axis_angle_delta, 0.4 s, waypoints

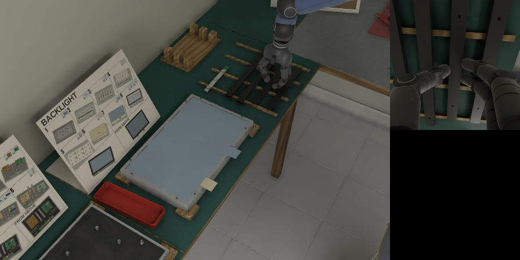R 761 -581 28, 6 0 -100, -100 -1 -6, 19, tips 0 -20 176, 15 21 178, -15 21 178. Base. Camera 241 809 1304, 36 -57 -74, -84 -54 0

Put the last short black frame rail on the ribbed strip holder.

position: 0.0 -0.1 -0.1; gripper: 3.0; thumb: 0.0 -0.7 0.0; index: 0.0 0.7 0.0; middle: 0.0 0.7 0.0
base: 0.0 0.0 0.0
